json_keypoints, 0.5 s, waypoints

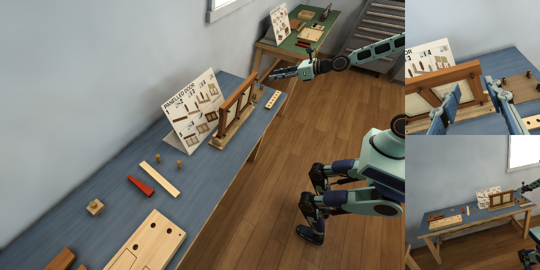R 620 -7 298, 87 -2 -50, -2 -100 1, 50. Base. Camera 426 953 835, 37 -56 -74, -83 -56 1
{"arm": {"points": [515.6, -4.3, 358.2, 620.1, 28.2, 297.9, 618.9, -41.4, 298.4]}, "base": [0.0, 0.0, 0.000]}

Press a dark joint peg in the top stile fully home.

{"arm": {"points": [515.2, -1.3, 364.3, 617.8, 31.6, 301.0, 616.8, -37.9, 301.5]}, "base": [-0.2, 0.0, 0.000]}
